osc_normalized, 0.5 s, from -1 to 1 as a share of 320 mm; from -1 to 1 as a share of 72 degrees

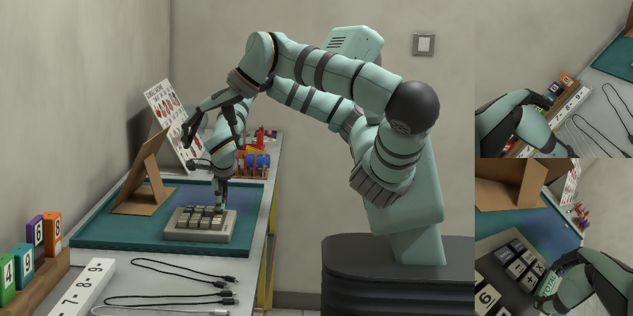R 473 -119 59, 0 0 -100, 1 -100 0, 44, tips 13 10 105, 18 66 105, 4 66 105. L 439 350 316, 0 0 -100, -100 0 0, 81, tips 13 10 103, 18 -89 104, 3 -90 105. Base. Camera 270 1816 616, 8 -97 -22, -100 -9 3

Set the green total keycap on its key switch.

[0.001, -0.002, -0.019, 0.000, 0.000, 0.000, 0.28, 0.000, 0.000, 0.000, 0.000, 0.000, 0.000, 0.000, 0.000, 0.000, 0.000, 0.000, 0.000, 0.000, 0.000, 0.000, -1.00, 0.000, 0.000, 0.000, 0.000, 0.000, 0.000, 0.000, 0.000, 0.000, 0.000, 0.000, 0.000]
